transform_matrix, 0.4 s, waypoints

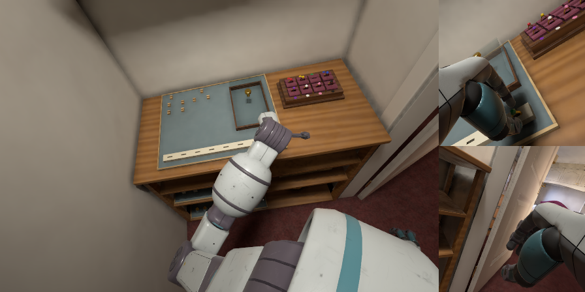R 428 -70 624, 56 13 -82, 83 -17 53, 30, tips 21 33 154, 30 83 155, 6 83 154. L 529 455 849, 9 6 -99, -80 -59 -11, 12, tips 21 -35 153, 23 -80 155, 9 -55 93. Base. Camera 61 249 1604, 38 40 -83, 51 -84 -18
right matrix: 0.073 0.828 0.556 0.428 0.977 -0.171 0.127 -0.070 0.200 0.534 -0.822 0.624; gripper: 0.030; thumb: 0.021 0.033 0.154; index: 0.030 0.083 0.155; middle: 0.006 0.083 0.154
left matrix: 0.596 -0.798 0.091 0.529 -0.803 -0.593 0.056 0.455 0.009 -0.107 -0.994 0.849; gripper: 0.012; thumb: 0.021 -0.035 0.153; index: 0.023 -0.080 0.155; middle: 0.009 -0.055 0.093
base: 0.000 0.000 0.000

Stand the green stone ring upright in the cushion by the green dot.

right matrix: 0.073 0.828 0.556 0.428 0.977 -0.171 0.126 -0.070 0.200 0.534 -0.822 0.623
left matrix: 0.603 -0.792 0.098 0.530 -0.798 -0.599 0.067 0.455 0.006 -0.119 -0.993 0.850; gripper: 0.002; thumb: 0.021 -0.041 0.153; index: 0.024 -0.072 0.155
